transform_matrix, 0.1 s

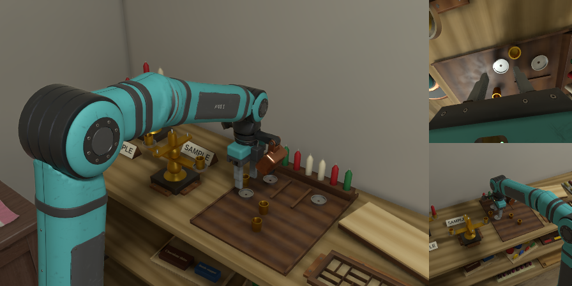R 689 139 66, 0 0 -100, 100 9 0, 54. Camera -79 -537 782, 60 62 -51, 71 -70 -2
matrix: -0.089 0.996 0.002 0.689 0.996 0.089 -0.001 0.139 -0.002 0.002 -1.000 0.066; gripper: 0.054

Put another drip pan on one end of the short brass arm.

matrix: -0.090 0.996 0.002 0.689 0.996 0.090 -0.002 0.139 -0.002 0.002 -1.000 0.058
